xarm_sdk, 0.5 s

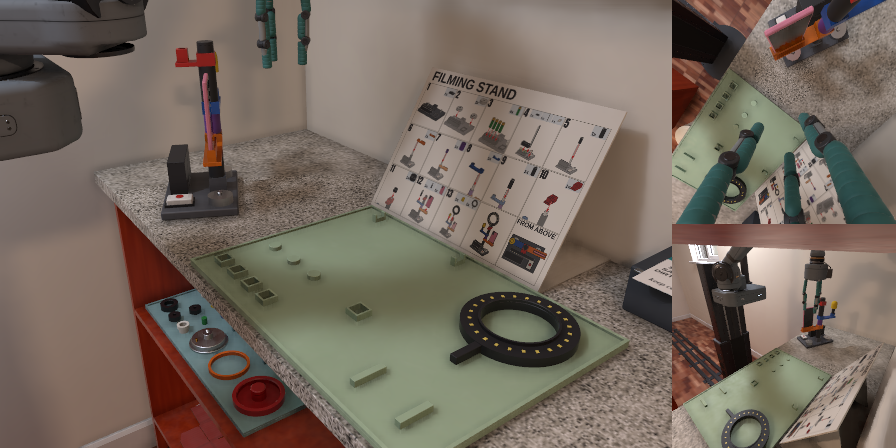R 533 120 1198, 0 0 -100, 14 99 -1, 58. Camera -2 -810 1386, 52 74 -43, 82 -57 -1
arm.set_servo_cartesian([532.5, 120.4, 1198.1, -179.7, -0.2, 171.9])
arm.set_gripper_position(384)

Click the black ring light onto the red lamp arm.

arm.set_servo_cartesian([534.7, -18.8, 1152.1, -180.1, -0.3, 183.5])
